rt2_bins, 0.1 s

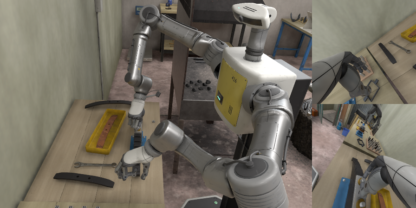R 472 -201 148, 0 0 -100, 49 87 0, 5, tips 17 35 122, 19 65 123, 7 46 79, -11 44 70. L 541 195 234, 0 0 -100, -98 18 0, 50, tips 13 -17 134, 26 -84 135, 7 -84 135, -11 -44 72. Base. Camera 623 850 939, -19 -83 -52, -98 19 5

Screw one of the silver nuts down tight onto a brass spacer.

0 127 127 128 127 129 89 255 128 129 128 128 127 128 128 128 128 128 128 127 128 128 128 128 128 128 131 128 128 128 128 128 128 128 128 128 128 128 128 128 128 128
